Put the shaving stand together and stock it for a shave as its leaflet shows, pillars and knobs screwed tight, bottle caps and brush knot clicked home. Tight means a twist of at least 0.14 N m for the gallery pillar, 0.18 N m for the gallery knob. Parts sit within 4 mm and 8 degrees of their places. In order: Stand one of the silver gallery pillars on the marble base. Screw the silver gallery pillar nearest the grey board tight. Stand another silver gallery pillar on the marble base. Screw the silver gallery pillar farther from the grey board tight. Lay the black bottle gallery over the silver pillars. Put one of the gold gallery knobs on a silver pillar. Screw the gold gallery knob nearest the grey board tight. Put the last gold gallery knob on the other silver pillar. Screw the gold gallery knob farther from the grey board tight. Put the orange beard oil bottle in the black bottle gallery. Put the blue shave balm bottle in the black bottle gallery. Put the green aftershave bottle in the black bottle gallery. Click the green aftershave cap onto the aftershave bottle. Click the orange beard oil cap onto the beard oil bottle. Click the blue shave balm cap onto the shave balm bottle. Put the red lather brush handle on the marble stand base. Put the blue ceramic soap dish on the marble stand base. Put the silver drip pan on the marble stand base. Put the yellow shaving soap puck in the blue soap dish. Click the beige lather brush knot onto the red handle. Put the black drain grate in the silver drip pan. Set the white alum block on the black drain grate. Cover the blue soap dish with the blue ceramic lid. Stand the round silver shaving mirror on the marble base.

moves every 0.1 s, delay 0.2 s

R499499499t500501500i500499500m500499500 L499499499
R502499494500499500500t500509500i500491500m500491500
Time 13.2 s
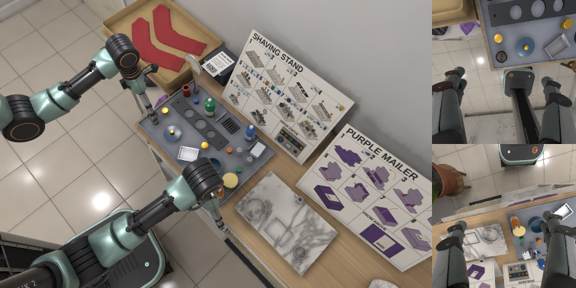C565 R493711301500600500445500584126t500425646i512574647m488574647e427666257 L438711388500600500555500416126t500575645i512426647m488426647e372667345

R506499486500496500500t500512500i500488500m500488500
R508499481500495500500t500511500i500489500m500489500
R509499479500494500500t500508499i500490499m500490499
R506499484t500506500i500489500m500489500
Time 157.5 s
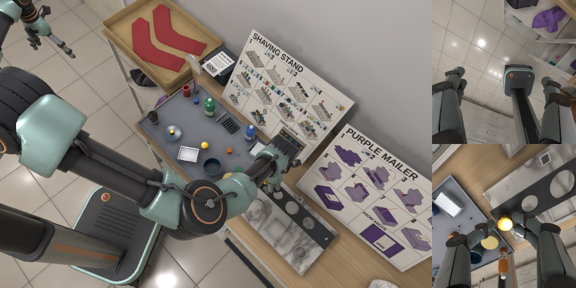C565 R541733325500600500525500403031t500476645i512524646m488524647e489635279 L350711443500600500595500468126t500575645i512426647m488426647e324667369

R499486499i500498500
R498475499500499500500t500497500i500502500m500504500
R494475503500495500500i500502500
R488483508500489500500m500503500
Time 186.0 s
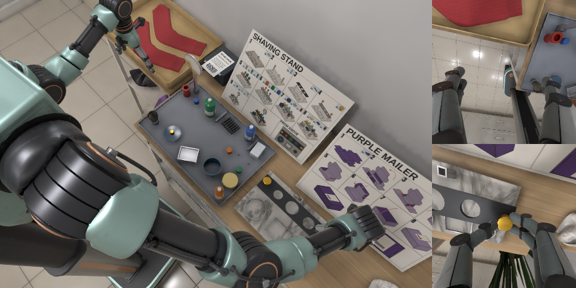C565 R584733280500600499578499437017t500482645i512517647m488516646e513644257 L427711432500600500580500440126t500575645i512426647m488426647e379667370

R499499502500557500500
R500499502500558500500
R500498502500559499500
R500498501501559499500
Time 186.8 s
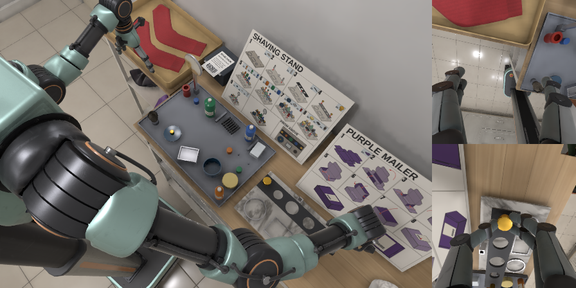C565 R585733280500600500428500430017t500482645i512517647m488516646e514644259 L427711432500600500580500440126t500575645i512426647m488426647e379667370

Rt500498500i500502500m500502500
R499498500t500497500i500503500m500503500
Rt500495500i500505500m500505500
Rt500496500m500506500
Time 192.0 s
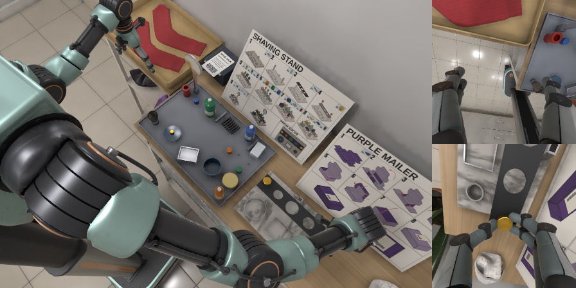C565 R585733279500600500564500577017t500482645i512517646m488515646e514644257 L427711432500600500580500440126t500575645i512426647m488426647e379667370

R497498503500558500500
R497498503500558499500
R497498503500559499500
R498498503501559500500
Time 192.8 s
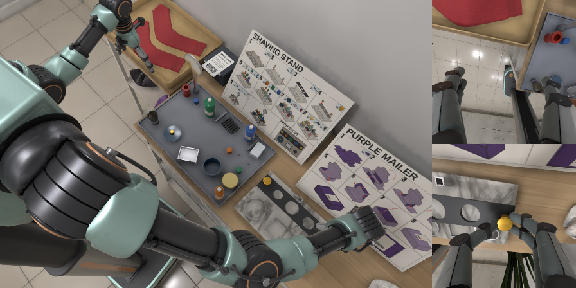C565 R584733280500600500567500426017t500482645i512517647m488515646e514644258 L427711432500600500580500440126t500575645i512426647m488426647e379667370

R500498502500558499500
R500498502501558499500
R500498501501557499500
R500498501501559500500
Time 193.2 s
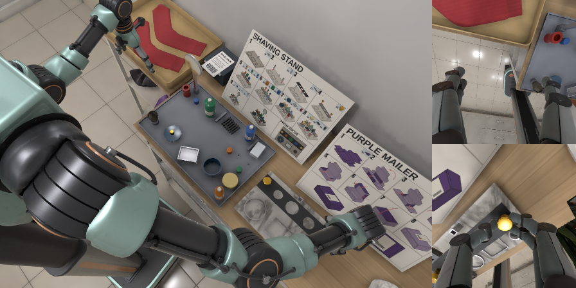C565 R585733280500600499490499401017t500482645i512517647m488515646e514644258 L427711432500600500580500440126t500575645i512426647m488426647e379667370

R500498501500556500500t500520491i500483494m500485494
R500498500500537500500t500508497i500493498m500494498
R499497500t500499500i500501500m500501500
Rt500498500i500502500m500502500
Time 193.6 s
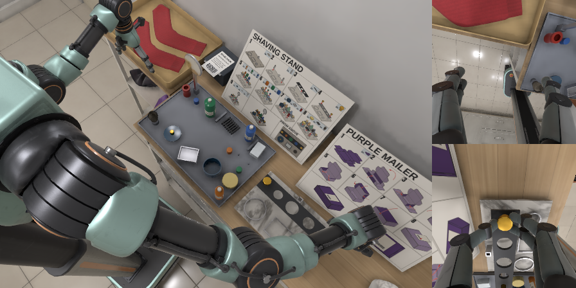C565 R585733280500600500421500439017t500482645i512517647m488516646e514644259 L427711432500600500580500440126t500575645i512426647m488426647e379667370

Rt500497500i500503500m500503500
Rt500496500i500503500m500503500
Rt500496500i500504499m500505499
Rm500504500
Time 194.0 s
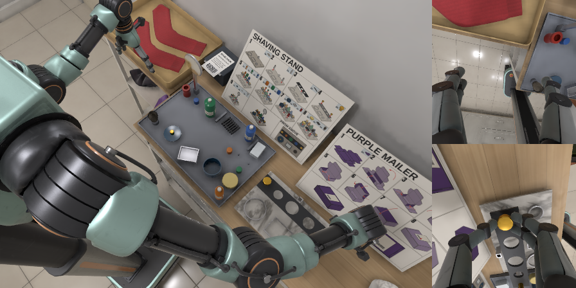C565 R585733280500600500418500443023t500479645i512521647m488519647e514644259 L427711432500600500580500440126t500575645i512426647m488426647e379667370

R498498500500491500500
R498499500500469500500i500501500
R498499500500450500500
R498499500500443500500
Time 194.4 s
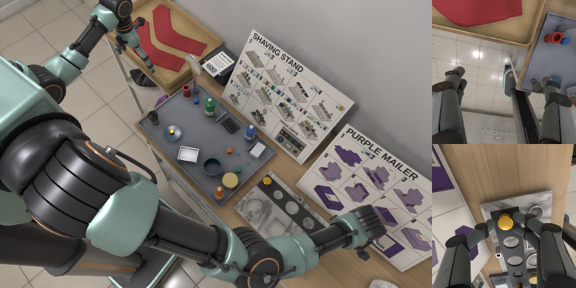C565 R585732281500600500424500434030t500476645i512524646m488523647e514644259 L427711432500600500580500440126t500575645i512426647m488426647e379667370

R497498500500439499500
R497498500500439499500
R497499499500440500500
R498499500500440500500
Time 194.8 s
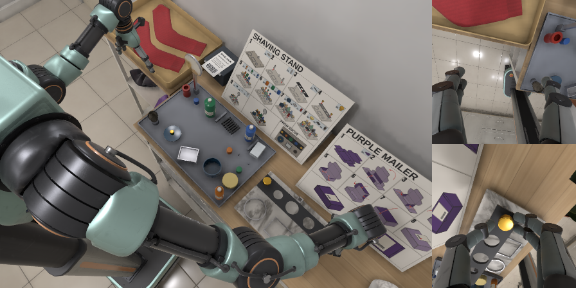C565 R585733281500600500498500400030t500476645i512524646m488523647e513644258 L427711432500600500580500440126t500575645i512426647m488426647e379667370

R498499500500440500500
R498498499500441500500
R498498499500440500500
R498498499500441500500
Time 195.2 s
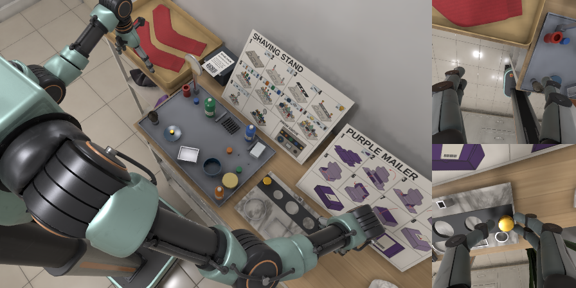C565 R584733281500600500576500435030t500476645i512524646m488523647e513644257 L427711432500600500580500440126t500575645i512426647m488426647e379667370

R498499498500441500500
R499499498500442500500
R499498499500443500500
R499498500500443500500
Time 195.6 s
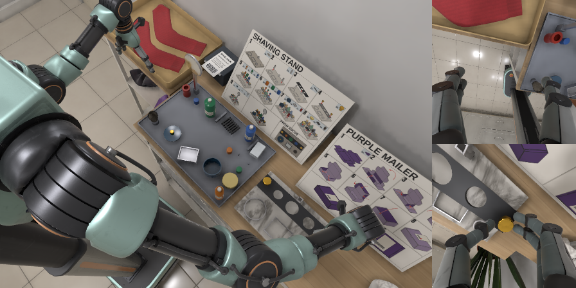C565 R584733280500600500599500515030t500476645i512524646m488523647e513644257 L427711432500600500580500440126t500575645i512426647m488426647e379667370

R499498499500444500500
R499498499500443500500
R499498499500443499500
R500499499500442499500
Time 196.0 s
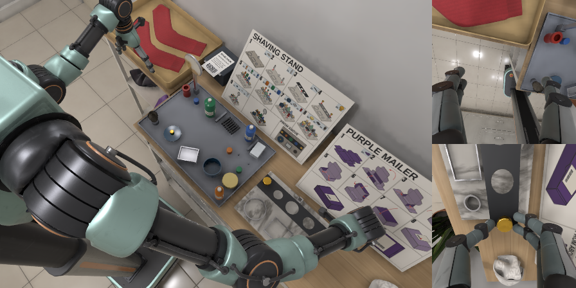C565 R584733280500600500556500583030t500476645i512524646m488523647e514644258 L427711432500600500580500440126t500575645i512426647m488426647e379667370

R500499499500442500500
R499498500500443500500
R499498501499444500500
R499499500499442500500
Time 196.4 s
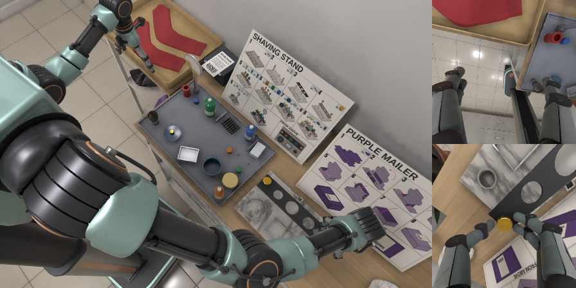C565 R585733280500600500476500597030t500476645i512524646m488523647e514644258 L427711432500600500580500440126t500575645i512426647m488426647e379667370

R499499501500441500500t500502500i500498500m500497500
R499499501500441500500t500504500i500495500m500495500
R499498501500442500500m500495500
R498498500500460500500t500504500i500495500m500495500
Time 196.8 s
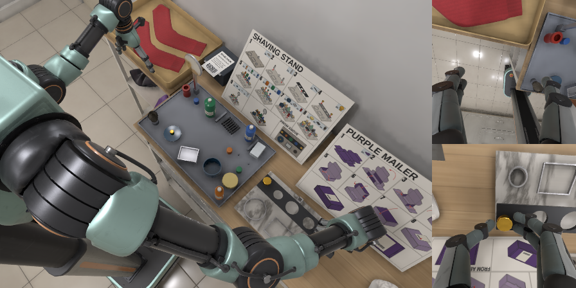C565 R585733280500600500411500546029t500477645i512523646m488522647e514644259 L427711432500600500580500440126t500575645i512426647m488426647e379667370

R498498500500482500500t500504500i500495500m500495500
Rt500499500i500495500m500495500
Rt500506498i500495498m500495498
Rt500517493i500488495m500488495
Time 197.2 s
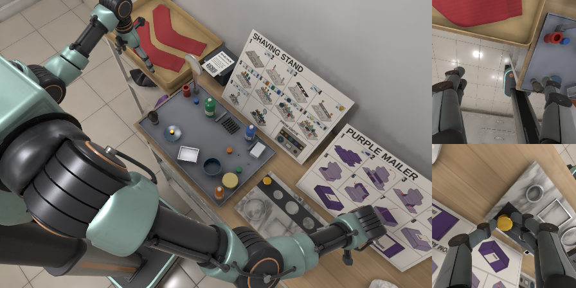C565 R585733280500600500400500500021t500480645i512519647m488517647e514644259 L427711432500600500580500440126t500575645i512426647m488426647e379667370

R499499500500506499500t500526488i500482492m500482492
R499498500500526499500t500525488m500482492
R499498499501547500500t500525488i500481493m500481492
R498498499501557500500i500481492
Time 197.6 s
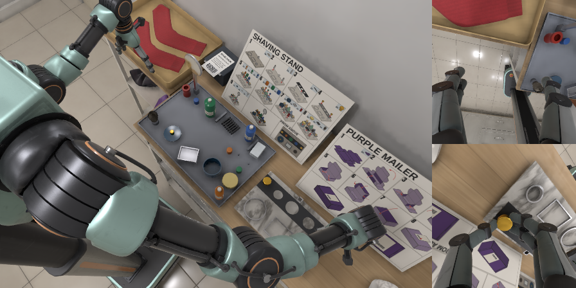C565 R585733280500600499400500507017t500482645i512517646m488515646e514644258 L427711432500600500580500440126t500575645i512426647m488426647e379667370

R498498499500558500500
R497498499500559500500
R497498499500558500500
R497498500500558500500
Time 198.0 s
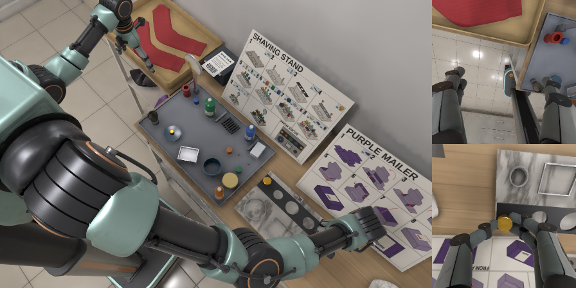C565 R585733280500600500436500577017t500482645i512517646m488515646e514644258 L427711432500600500580500440126t500575645i512426647m488426647e379667370

R496498500500559500500
R496498500500558500500
R496498501500558500500
R496498501500558500500
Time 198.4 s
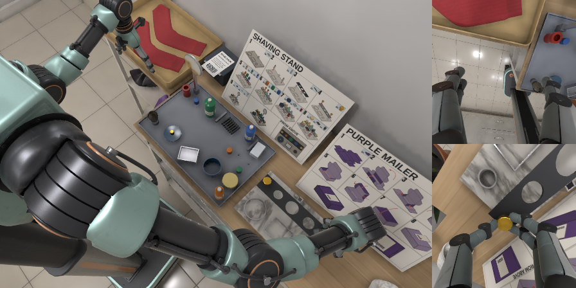C565 R585733279500600500516500599017t500482645i512517646m488515646e514644258 L427711432500600500580500440126t500575645i512426647m488426647e379667370

R496498502500559500500
R496498502500558500500
R497498502500559500500
R497498502500559500500
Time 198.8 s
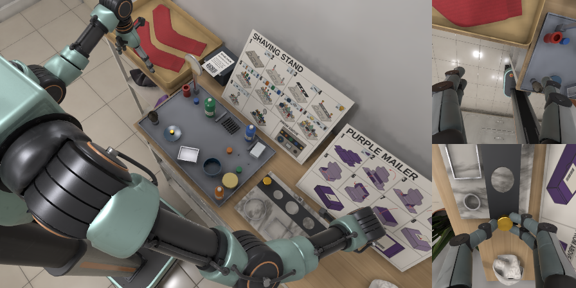C565 R585733279500600500584500554017t500482645i512517646m488515646e513644257 L427711432500600500580500440126t500575645i512426647m488426647e379667370

R497498503500557500500
R498498503501558500500
R498498503501558499500
R499498503500557499500
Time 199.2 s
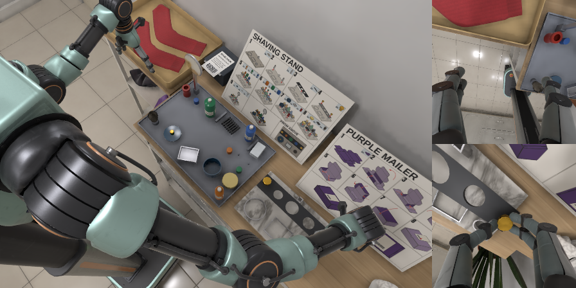C565 R584733280500600499596500471017t500482645i512517646m488516646e514644258 L427711432500600500580500440126t500575645i512426647m488426647e379667370

R499498503500559500500
R499498502501558500500
R500498502501560500500m500480491
R499498501500556500500
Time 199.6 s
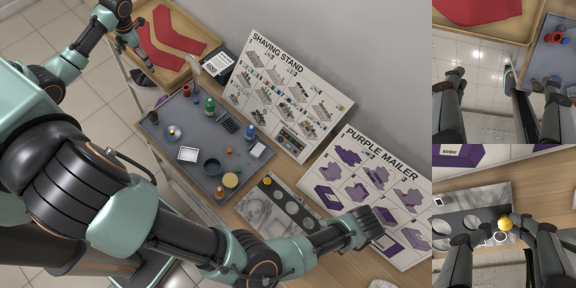C565 R584733280500600499544499410017t500483644i512517646m488516647e514644258 L427711432500600500580500440126t500575645i512426647m488426647e379667370

R497499501500537500500t500523489i500484493m500475489
R495499501500515500500
Rt500521490i500489495m500471488
hold
